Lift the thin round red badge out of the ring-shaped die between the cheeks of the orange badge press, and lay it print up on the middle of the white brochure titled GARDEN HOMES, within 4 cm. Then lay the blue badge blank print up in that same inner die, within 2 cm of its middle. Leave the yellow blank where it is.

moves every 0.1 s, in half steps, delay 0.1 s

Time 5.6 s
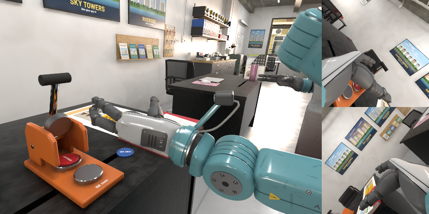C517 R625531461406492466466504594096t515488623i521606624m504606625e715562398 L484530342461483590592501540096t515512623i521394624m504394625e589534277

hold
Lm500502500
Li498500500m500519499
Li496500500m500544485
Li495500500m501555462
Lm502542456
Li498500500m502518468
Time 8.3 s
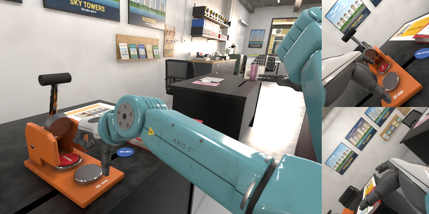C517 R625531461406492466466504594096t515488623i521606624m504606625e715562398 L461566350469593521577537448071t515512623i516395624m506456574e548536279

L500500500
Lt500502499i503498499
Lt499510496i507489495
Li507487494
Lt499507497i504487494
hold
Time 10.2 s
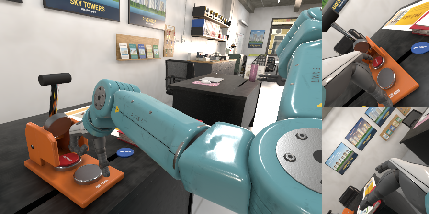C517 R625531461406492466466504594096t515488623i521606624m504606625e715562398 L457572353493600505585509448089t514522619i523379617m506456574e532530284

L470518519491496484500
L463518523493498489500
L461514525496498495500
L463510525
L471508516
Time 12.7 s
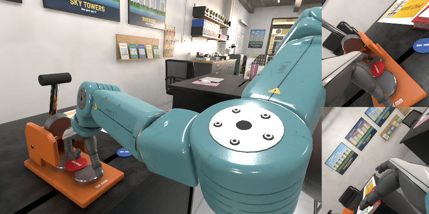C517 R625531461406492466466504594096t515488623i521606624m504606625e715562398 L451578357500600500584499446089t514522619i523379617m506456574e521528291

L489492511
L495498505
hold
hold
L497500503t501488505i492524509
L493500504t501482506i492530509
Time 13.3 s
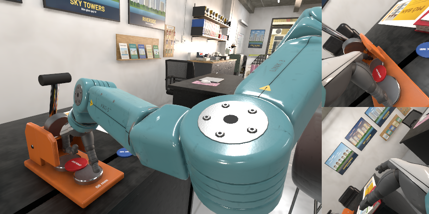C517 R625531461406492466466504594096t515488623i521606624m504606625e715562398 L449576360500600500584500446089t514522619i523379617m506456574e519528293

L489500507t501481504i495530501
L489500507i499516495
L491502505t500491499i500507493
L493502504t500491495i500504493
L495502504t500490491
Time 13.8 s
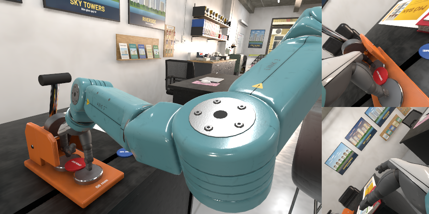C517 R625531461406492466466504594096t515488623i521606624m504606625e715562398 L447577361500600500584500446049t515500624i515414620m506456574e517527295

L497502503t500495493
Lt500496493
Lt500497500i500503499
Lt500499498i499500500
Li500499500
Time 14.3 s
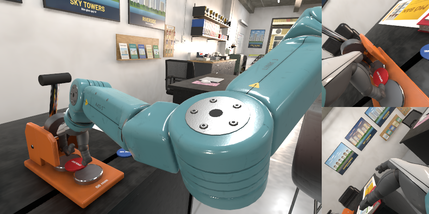C517 R625531461406492466466504594096t515488623i521606624m504606625e715562398 L446577362500600500584500446037t516489615i516418614m506456574e516527295

Li500498500
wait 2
L500504500t500503505i500496506
L501506502
L501510502i500498504
L500512500
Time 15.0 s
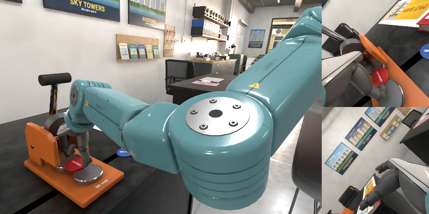C517 R625531461406492466466504594096t515488623i521606624m504606625e715562398 L446578362500600500584500446042t516492618i515413619m506456574e517528296

L500516500
L500516500
L502512499
L501512498
Lt500501500
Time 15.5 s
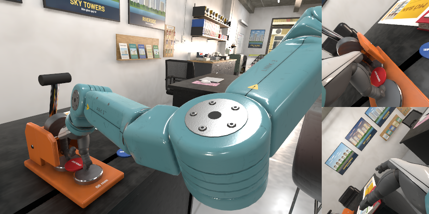C517 R625531461406492466466504594096t515488623i521606624m504606625e715562398 L446580362500600500584500446042t515492619i515413620m506456574e516528296

hold
Lt501501500
L499514498t501496494i500505493
L501520498t501495493
L499520498t500495492i500505492
Lt501495493i501504493
Lt500499501i500502501
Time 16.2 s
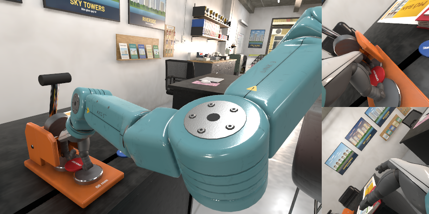C517 R625531461406492466466504594096t515488623i521606624m504606625e715562398 L446582362500600500584500446035t515488610i515419611m506456574e517529296

Lt500497502i500504502m500500498
Lm500500497
Lt500494498i501505497m500500497
Lm500500497
hold
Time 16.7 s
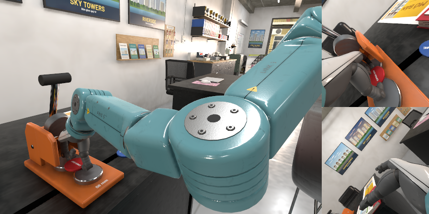C517 R625531461406492466466504594096t515488623i521606624m504606625e715562398 L446582362500600501584500446033t515486610i515420611m506456571e517529296

L500496500
L502486499e497490497
L503478497
L507474494501500502500
L523474485504500505500t501495499i501506499m500500499
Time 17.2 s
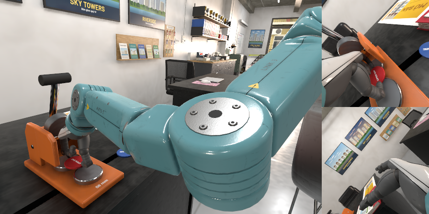C517 R625531461406492466466504594096t515488623i521606624m504606625e715562398 L447579362500600500584500446032t515485609i516420610m506456570e517528295

L541472474505500509500
L559468473508502514500t501494499i501507499m500500498
L568462483514504519500
L569460504517506524500t500492498i500508498m500500497
L569462525518508526500
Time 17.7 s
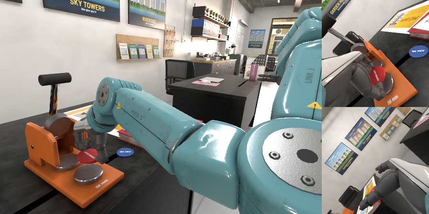C517 R625531461406492466466504594096t515488623i521606624m504606625e715562398 L458571357490599507583513445032t516486609i516421610m506456568e530531285

L570464545520512526500t500490498i501509498m500499498
L573470561517514522500
L572480572513514515500t501489498i502511497m500499498
L566490581509514510500
L561498587505514505500
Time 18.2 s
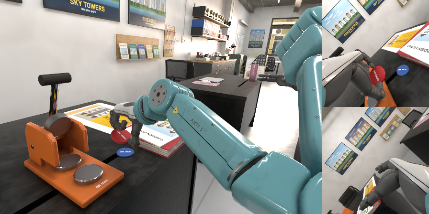C517 R625531461406492466466504594096t515488623i521606624m504606625e715562398 L478562371470592525571538441032t516486609i516421610m506455565e546541284

L556502590501514502500
L554506591499514498500
L554506591499514498500e460530557
L554506591499512498500e461530561
L554506591500512500500
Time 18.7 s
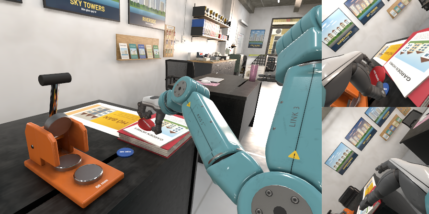C517 R625531461406492466466504594096t515488623i521606624m504606625e715562398 L493563395472592529563540433032t516486609i516421610m506455564e540552296

L554506591499514498500
L554506589499514498500
L548504582500512500500
L543504571500510500500
L534504555499508498500
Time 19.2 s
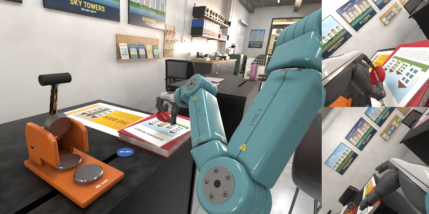C517 R625531461406492466466504594096t515488623i521606624m504606625e715562398 L506564418476592531555539427032t516486609i516421610m506455564e533559316

L523504539499506498500
L512502522
L507500511
L503500503500502500500
hold
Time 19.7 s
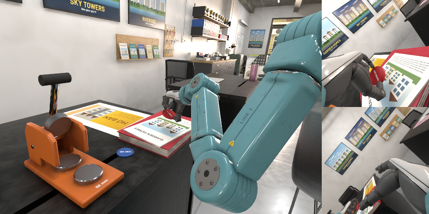C517 R625531461406492466466504594096t515488623i521606624m504606625e715562398 L511565425478592532553539425032t516486609i516421610m506455564e532562325

hold
L495506504495500495500
L492514508489500491500
L489516511484500488500
L489518511482500486500
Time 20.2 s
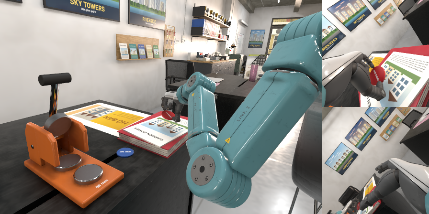C517 R625531461406492466466504594096t515488623i521606624m504606625e715562398 L510567426482595527554532422032t516486609i516421610m506455564e530561327

L489518513480500487500
L489520513480500487500
L489520513482500486500
L489520513482500486500
L489520511484500488500
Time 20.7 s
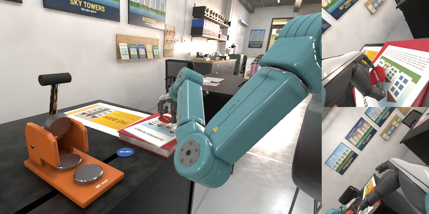C517 R625531461406492466466504594096t515488623i521606624m504606625e715562398 L508572429493599510557512418032t516486609i516421610m506455564e524559337

L491522511485500490500
L494524508490500492500
L497526503
L500524500
L500518500500500500500
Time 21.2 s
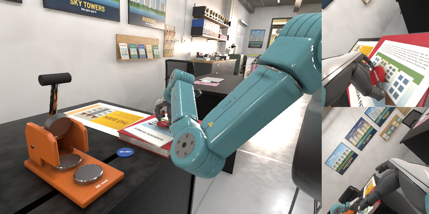C517 R625531461406492466466504594096t515488623i521606624m504606625e715562398 L506578430500600500557500418032t516486609i516421610m506455564e523558343

hold
L500504500
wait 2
L500498500t500494499i501506499
L500494500t500500501i500501500
L500490500t500501502i500499502
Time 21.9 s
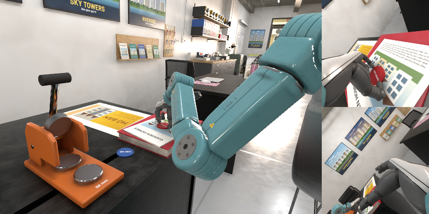C517 R625531461406492466466504594096t515488623i521606624m504606625e715562398 L506580430500600500557500418032t516486609i516421610m506455564e524558342

L500484500t500502503i500498503
L500474500505496503500t500503503i500496505m500500501
L499464498508492506500t500506508i500496507m500501505
L497460488511488509500i499495507m500500506
L490460478514484513500m500500506
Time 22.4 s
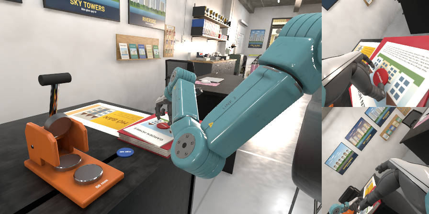C517 R625531461406492466466504594096t515488623i521606624m504606625e715562398 L506574430498600503559504420038t516489614i516417616m506455565e523558343

L478470456517482516500t499501501m500500505
L466480439517478518500m500501504e513502426
L457488429518476520500m500501503e520504416
L454492425516476520500
L454498423515476519500
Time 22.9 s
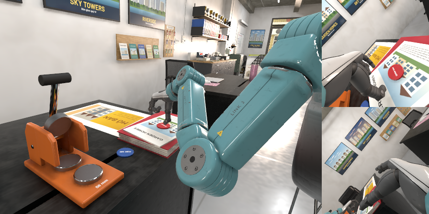C517 R625531461406492466466504594096t515488623i521606624m504606625e715562398 L499567419482597516570524433042t515493619i515413620m506456573e526559329

L453502422513478515500
L454512423507480511500
L456520431504482507500
L460526438501484502500
L464526444499488498500
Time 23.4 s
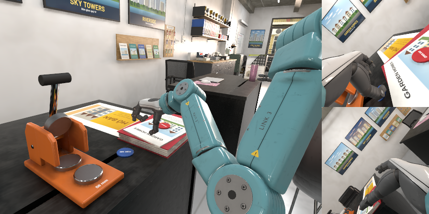C517 R625531461406492466466504594096t515488623i521606624m504606625e715562398 L486569400468592521578539450042t515493618i515413620m506457574e537559310

L471522456499490498500
L479516470498494499500
L489510484498496499500
L493506491
hold
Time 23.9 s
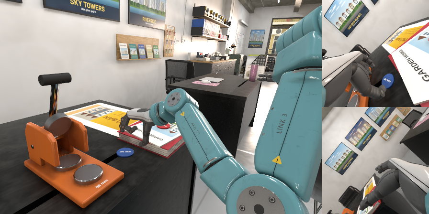C517 R625531461406492466466504594096t515488623i521606624m504606625e715562398 L479573389467593518582537456042t515493618i515413620m506457574e541558304

hold
hold
L497506503496500495500
L491512505494500487500e471490508
L487518506491500482500e460486513
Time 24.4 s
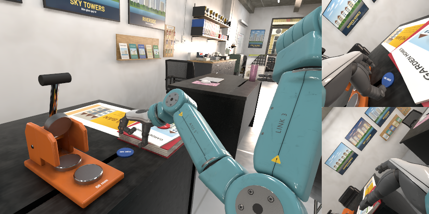C517 R625531461406492466466504594096t515488623i521606624m504606625e715562398 L479574389469593517582536456042t515493618i515413620m506457574e540558304

L487518506490500480500
L488520508490500480500
L488520508490500480500
L488520508488500480500
L488520508488500480500
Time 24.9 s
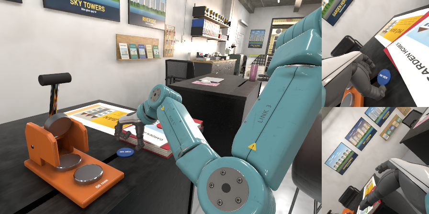C517 R625531461406492466466504594096t515488623i521606624m504606625e715562398 L476580391487599507587515453042t515493618i515413620m506457574e531555309

L488522508491500482500
L489522505494500485500
L492526502495500491500
L496528501
L500524500499500498500
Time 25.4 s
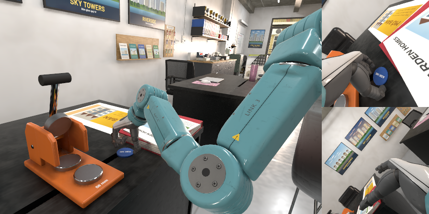C517 R625531461406492466466504594096t515488623i521606624m504606625e715562398 L474586392500600500588500453042t515493618i515413620m506457574e525553314

L500518500
L500512500
hold
Lt501500501i501500500
hold
hold
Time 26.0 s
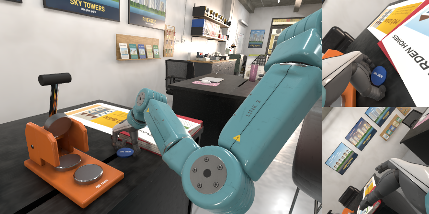C517 R625531461406492466466504594096t515488623i521606624m504606625e715562398 L474588392500600500588500453042t515493619i515414620m506457574e525554315

L502518499t501496493i500505492
L502522499t501495492
L499522498t501495492i500504492
Lt501494494i501504494
Lt500497498i500501499
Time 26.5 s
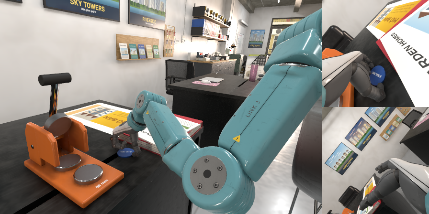C517 R625531461406492466466504594096t515488623i521606624m504606625e715562398 L474590392501600500588499453035t515488610i515419611m506457574e526554315

L500504500t500496501i500504501m500500499
Lm500500498
Lt500495499i501506498m500500497
Lm500500497
L499500498
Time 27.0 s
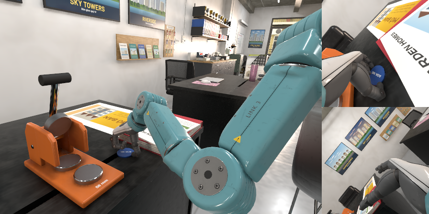C517 R625531461406492466466504594096t515488623i521606624m504606625e715562398 L474590392500600500588500453032t515486610i515420610m506456572e526554315

L500490500
L500480500
L501472498
L503464489501500504500t500495499i500505499m500500498
L505456474505502509500
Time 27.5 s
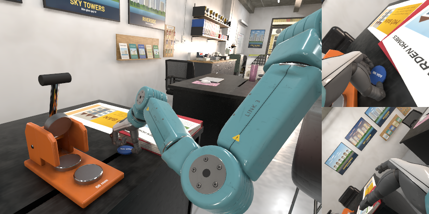C517 R625531461406492466466504594096t515488623i521606624m504606625e715562398 L474586391500600500588500453031t515486609i516421609m506457570e525554315

L509448458508502512500t501494499i501506499m500500498
L512438445509504516500
L505440434509504518500t501492498i501508498m500499498
L492450425511504518500
L477468417511504518500
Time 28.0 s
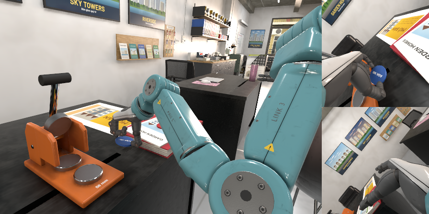C517 R625531461406492466466504594096t515488623i521606624m504606625e715562398 L475572379487599508586516451032t516486609i516421609m506456567e532552302

L466486416509504518500t500490499i501509498m500500498e560478438
L461496418509504518500
L457502421509504516500t500489498i501511497m500500498
L462502432508504512500
L474500449505502511500
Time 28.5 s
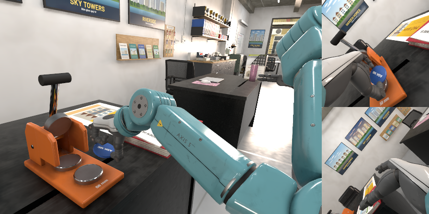C517 R625531461406492466466504594096t515488623i521606624m504606625e715562398 L465568358473595518580533450032t516485609i516421609m506456565e546546287

L483500467t501488497i502511497m500499498
L491500484501500504500
L496502493
L499502498
hold
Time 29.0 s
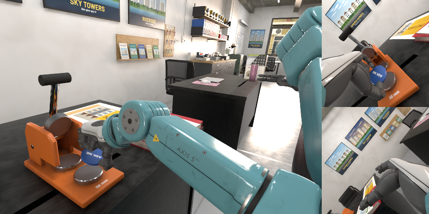C517 R625531461406492466466504594096t515488623i521606624m504606625e715562398 L461568352469593520578537450032t516485609i516421609m506455563e550543283

hold
hold
L491506507496500493500
L480512512492500488500
L471514516489500482500
L469516515488500480500
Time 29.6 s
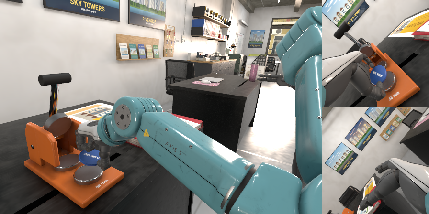C517 R625531461406492466466504594096t515488623i521606624m504606625e715562398 L459570353474595516580531449032t516485609i516421609m506455563e545542284

L469516515488500480500
L469518517488500480500
L469518517486500481500
L469518517486500481500
L469516517489500484500
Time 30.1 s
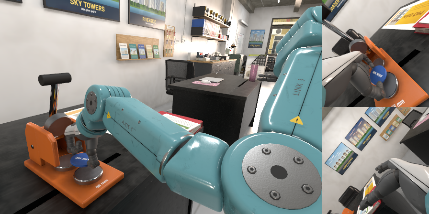C517 R625531461406492466466504594096t515488623i521606624m504606625e715562398 L452575357492600505584510446032t516485609i516421609m506455563e529537290

L469518517492500488500
L473518516496500493500
L478516512
L488514508
L495512504500500500500
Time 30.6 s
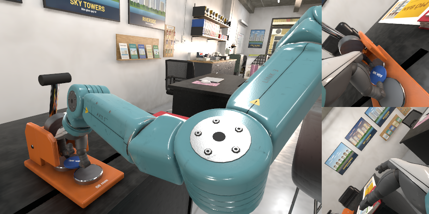C517 R625531461406492466466504594096t515488623i521606624m504606625e715562398 L445580361500600500584500446032t516485609i516421609m506455563e518533297

L500508500
L500504500
hold
hold
L500496500t500491498i501509498
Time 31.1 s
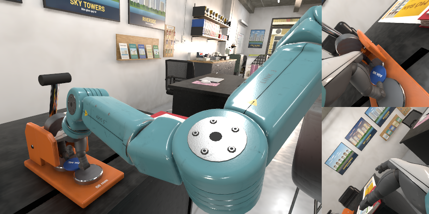C517 R625531461406492466466504594096t515488623i521606624m504606625e715562398 L445581361500600500584500446032t516485609i516421609m506455563e518534298

L500492500t500497500i500503500
L502490499t500501501i500500501
L501488498t500502502i500499502
L503486497t499502503i500497504
L507484496t500505506i500494508m500501503
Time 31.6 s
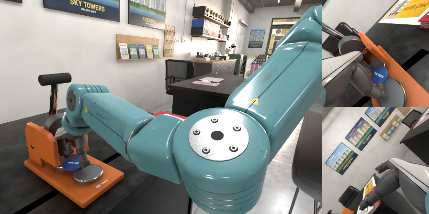C517 R625531461406492466466504594096t515488623i521606624m504606625e715562398 L445579361500600500584500446033t516486610i516421610m506455563e518533298

L518484491t500507511i500492513m500502507
L531484483t500514512i500487511m500502507
L545490475t499513508i499488506m500501507
L557496468t503510503m500500505
L563500466t501504500
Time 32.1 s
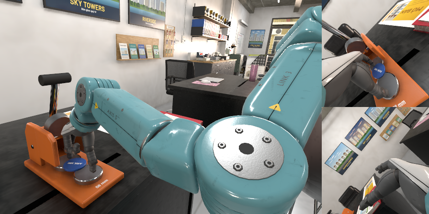C517 R625531461406492466466504594096t515488623i521606624m504606625e715562398 L453575357500600500584500446057t515502624i515403625m506457571e523534293

L561502466t500502500m500500502
L547510475m500500501
L528516482
L505514496
L486508508
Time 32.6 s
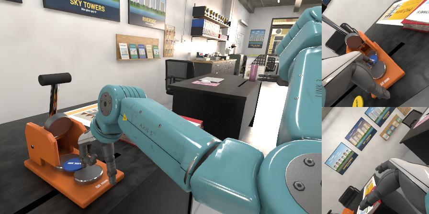C517 R625531461406492466466504594096t515488623i521606624m504606625e715562398 L464577350500600500584500446060t515505624i515402625m506457574e535536285

L475502515
L473500516
L475500515
L477500515
L481500514
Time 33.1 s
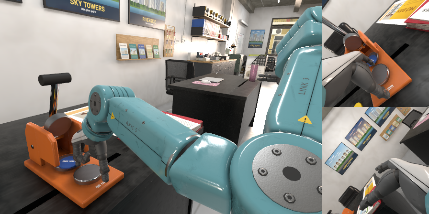C517 R625531461406492466466504594096t515488623i521606624m504606625e715562398 L459578353500600500584500446060t515505624i515402625m506457574e530536288

L484498511
L491500505
hold
L498500501
hold
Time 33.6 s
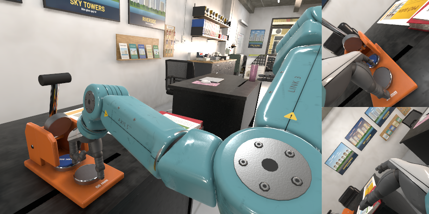C517 R625531461406492466466504594096t515488623i521606624m504606625e715562398 L456578355500600500584500446060t515505624i515402625m506457574e527536291

hold
hold
L513490494
L525480487501500502500
L530470481507500511500
L526464482511500518500e552506469
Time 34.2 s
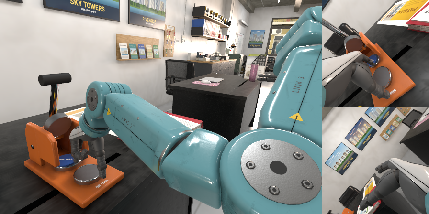C517 R625531461406492466466504594096t515488623i521606624m504606625e715562398 L458576354499600500584501446060t515505624i515402625m506457574e529535289

L520460484515500523500
L517462487515500525500
L515464487515500525500
L513466488515500523500
L510474491514500519500
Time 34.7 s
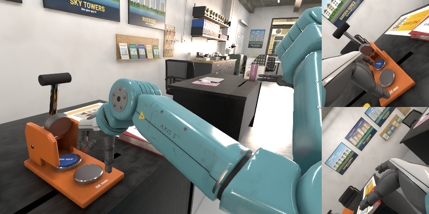C517 R625531461406492466466504594096t515488623i521606624m504606625e715562398 L463566350480597513582524447060t515505624i515402625m506457574e544539283

L507480494510500514500
L503490497507500509500
L502496499
L500498500501500502500
hold
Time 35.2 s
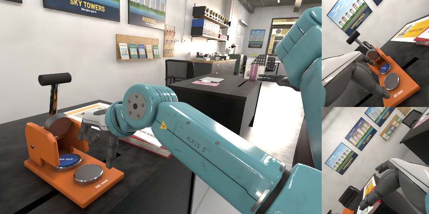C517 R625531461406492466466504594096t515488623i521606624m504606625e715562398 L464561349469593520578537450060t515505624i515402625m506457574e551542282

hold
hold
hold
hold
hold
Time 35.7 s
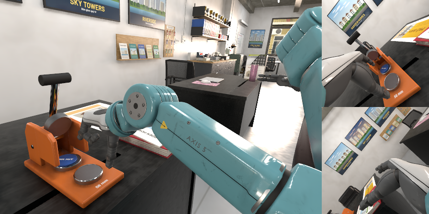C517 R625531461406492466466504594096t515488623i521606624m504606625e715562398 L464561349469593520578537450060t515505624i515402625m506457574e552542282

hold
hold
hold
hold
hold
